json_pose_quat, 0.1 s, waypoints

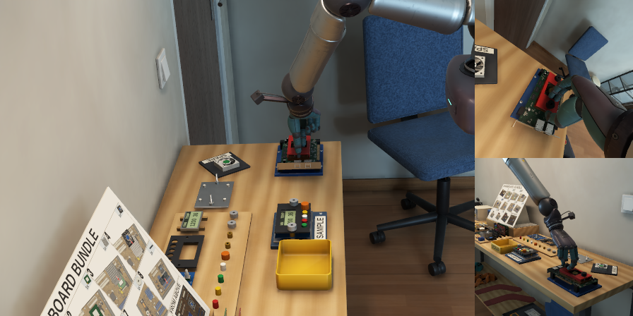R 501 -166 886, 1 0 -100, -2 -100 0, 29, tips 15 25 124, 24 68 125, 6 69 125, -10 40 66, -22 39 59. Base. Camera 334 1633 1756, 16 -88 -44, -99 -14 -8
{"arm": {"position": [0.501, -0.166, 0.886], "rotation": [0.002, -1.000, 0.009, -0.003], "gripper": 0.029, "thumb": [0.015, 0.025, 0.124], "index": [0.024, 0.068, 0.125], "middle": [0.006, 0.069, 0.125], "ring": [-0.010, 0.040, 0.066], "little": [-0.022, 0.039, 0.059]}, "base": [0.000, 0.000, 0.000]}

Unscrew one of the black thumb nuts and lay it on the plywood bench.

{"arm": {"position": [0.504, -0.164, 0.886], "rotation": [-0.002, -0.897, 0.442, 0.000], "middle": [0.006, 0.070, 0.125], "little": [-0.021, 0.039, 0.059]}}
